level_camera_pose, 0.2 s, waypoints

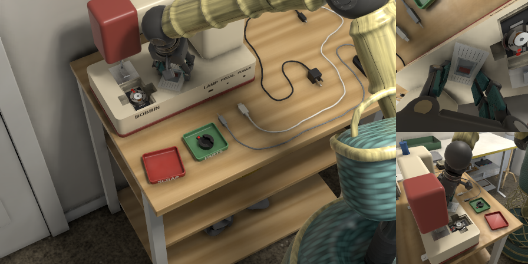R -72 1253 1112, 9 95 31, -96 0 28, 57. Camera 1351, -1 81 59, 100 1 0
R482813528509595531404500528057

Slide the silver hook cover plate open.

R482813528509595531404500528072
